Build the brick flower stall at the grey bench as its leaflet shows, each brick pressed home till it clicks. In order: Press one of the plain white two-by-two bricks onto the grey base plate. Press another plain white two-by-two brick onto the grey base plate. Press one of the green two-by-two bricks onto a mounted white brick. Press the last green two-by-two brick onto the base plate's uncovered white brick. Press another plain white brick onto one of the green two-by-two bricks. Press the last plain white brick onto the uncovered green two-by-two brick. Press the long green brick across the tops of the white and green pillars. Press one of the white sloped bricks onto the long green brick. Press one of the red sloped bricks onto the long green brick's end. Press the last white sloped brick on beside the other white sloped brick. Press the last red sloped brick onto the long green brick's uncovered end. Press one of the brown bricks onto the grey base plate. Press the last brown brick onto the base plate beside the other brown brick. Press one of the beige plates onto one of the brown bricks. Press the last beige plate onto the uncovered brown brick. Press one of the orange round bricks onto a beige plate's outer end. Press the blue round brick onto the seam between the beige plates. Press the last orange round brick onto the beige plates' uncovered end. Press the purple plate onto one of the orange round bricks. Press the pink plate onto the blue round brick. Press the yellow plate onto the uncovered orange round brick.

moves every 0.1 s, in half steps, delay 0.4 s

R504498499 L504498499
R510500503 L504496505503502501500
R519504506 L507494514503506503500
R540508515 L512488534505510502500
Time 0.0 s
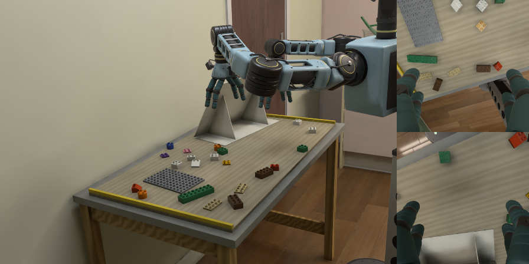C519 R569627686500600500421500439112t519434631i519566631m481566631r481434631e643580705 L516605622500600500579500561112t519566631i519434631m481434631r481566631e541571553

R559514523 L519484553508512504500
R584520533 L525476576510514503500
R604524541 L530470594512514504500
R617528547 L533466609511514502500
R625528551e615520559 L536464617511516502500
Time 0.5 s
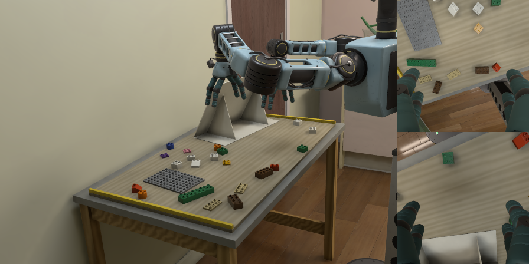C519 R573628687500600500421500439112t519434631i519566631m481566631r481434631e645581707 L517604626499600502581499558112t519566631i519434631m481434631r481566631e540569554

R627530550e620514550 L537464621511516502500
R629530551 L535464621514516503500
R628532549 L535464621514516503500
R628530549 L535464621513514502500
R629530551 L537464621513514502500
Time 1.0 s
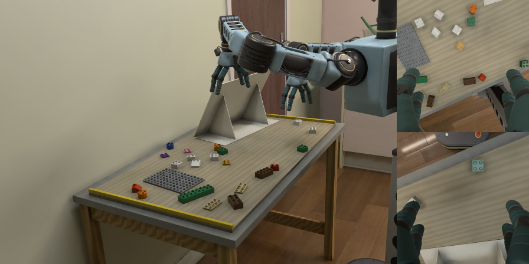C519 R595633697499600500421499439112t519434631i519566631m481566631r481434631e664586721 L522597647498600509587497549112t519566631i519434631m481434631r481566631e538557566

R629530551 L537462621513514502500
R627532552 L537462621513516502500
R627532552 L535462621513516502500
R627532550 L535464619513516502500
R627530550 L532466618513514502500
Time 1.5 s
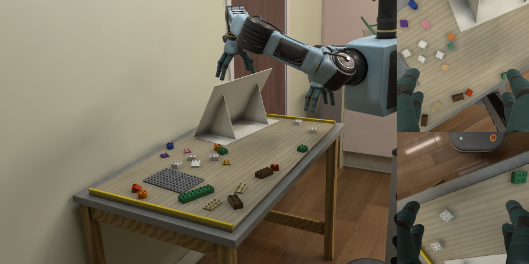C519 R621640707499600500421499439112t519434631i519566631m481566631r481434631e693589727 L529590673498598517592495539112t519566631i519434631m481434631r481566631e539547586

R616526545 L531468608513514502500
R602524540 L528472594513514502500
R581518530 L520478574513514502500
R559512521 L513484553513512500500
R536508511 L506488530511510500500
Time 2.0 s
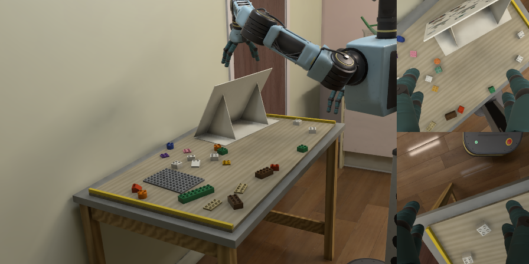C519 R648647719500600500421499439112t519434631i519566631m481566631r481434631e722587721 L537582700500597525596493528112t519566631i519434631m481434631r481566631e545543608

R517504505 L502494512506506500500
hold
hold
R499498498
hold
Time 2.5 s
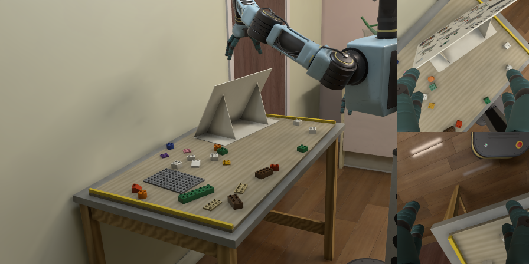C519 R663651724500600500421500439112t519434631i519566631m481566631r481434631e737583712 L541579713503595532598491518112t519566631i519434631m481434631r481566631e551545621

hold
hold
R501498496 L501498496
R501496496 L500496494
hold
R499498496
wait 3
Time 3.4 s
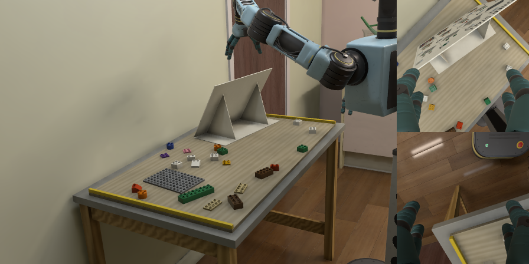C519 R663650724500600500421500439112t519434631i519566631m481566631r481434631e737583712 L541578713503594533598491517112t519566631i519434631m481434631r481566631e551545621

B501500500
B507498500
B516496500
B527493500
B537491500
L498504505 B544489500
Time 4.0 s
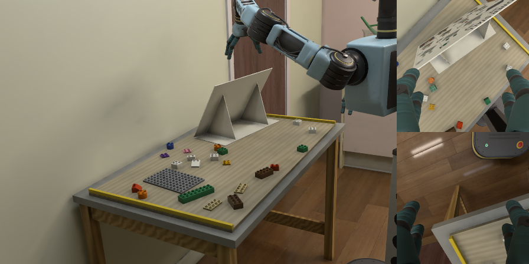C519 R663650724500600500421500439112t519434631i519566631m481566631r481434631e737583712 L540578713503594533598491517112t519566631i519434631m481434631r481566631e551545621

B548489500
B549488500
B548488500
B545489500
B539491500
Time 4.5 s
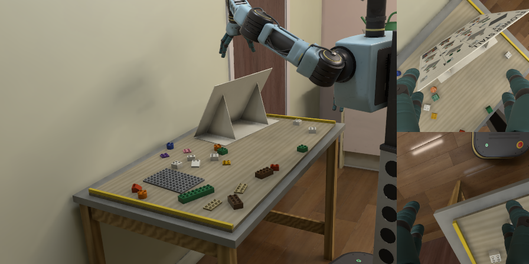C519 R656650739500600500421500439112t519434631i519566631m481566631r481434631e730583727 L534578728503594533598491517112t519566631i519434631m481434631r481566631e544545637

B531493500
B521495500
B510497500
hold
hold
